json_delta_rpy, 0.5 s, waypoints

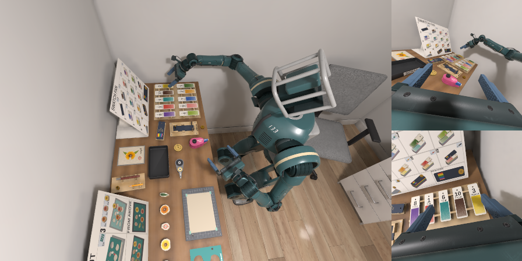R 578 -494 138, 69 -1 -73, 0 -100 1, 110. L 361 104 186, 46 -89 -7, -88 -46 9, 110. Base. Camera 585 491 1004, -13 -54 -83, -99 12 7

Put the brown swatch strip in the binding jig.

{"right": {"position": {"x": 23.5, "y": -0.4, "z": -29.2}, "grip": 0.60}, "left": {"position": {"x": -0.1, "y": 0.0, "z": -0.3}, "rotation": {"roll": 0.0, "pitch": -0.1, "yaw": 0.0}}, "base": {"forward": -0.5, "left": -0.1, "turn_left": 0.0}}
